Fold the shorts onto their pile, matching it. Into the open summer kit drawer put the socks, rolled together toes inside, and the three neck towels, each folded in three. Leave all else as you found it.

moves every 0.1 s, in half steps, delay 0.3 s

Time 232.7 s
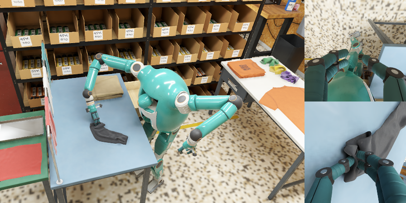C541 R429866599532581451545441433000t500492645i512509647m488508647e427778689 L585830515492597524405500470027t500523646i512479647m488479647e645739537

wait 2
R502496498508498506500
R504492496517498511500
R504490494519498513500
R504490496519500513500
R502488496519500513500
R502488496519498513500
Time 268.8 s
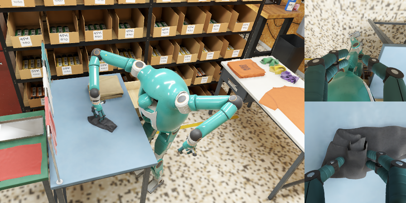C541 R431862611512599492577486438042t500470645i512529646m488529647e424762677 L585830515492597524405500470027t500523646i512479647m488479647e645739537

R498502502491500489500t500504500i500495500m500495500
R498500502489500489500t500504500i500495500m500495500
R500500500489500489500t500504500i500495500m500495500
R498502500491500489500t500504500i500495500m500495500
R498502500491500489500t500504501i500495500m500495500
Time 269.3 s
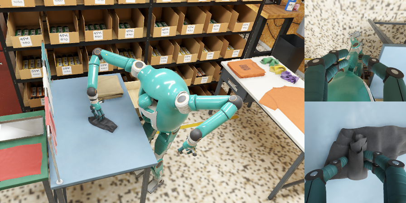C541 R431862611521596484575474440028t500477645i512522646m488522647e425763682 L585830515492597524405500470027t500523646i512479647m488479647e645739537

R498502500491500490500t500503501i500495500m500495500
R498502502491500490500t500504501i500495500m500495500
R500500500491500488500t500504500i500495500m500495500
R498502500491500489500t500505500i500495500m500495500
R498502500491500489500t500505500i500495500m500495500e500504506
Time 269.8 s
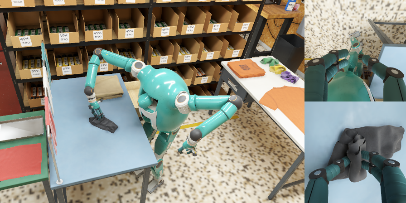C541 R431862611530592476572462443015t500483645i512515647m488515647e426765685 L585830515492597524405500470027t500523646i512479647m488479647e645739537

R498500502491500490500t500505500i500494500m500494500
Rt500505500i500493500m500494500
R500500500498500498500t500501500i500492499m500493499
Rt500501499i500491498m500491498
Ri500490498m500491498
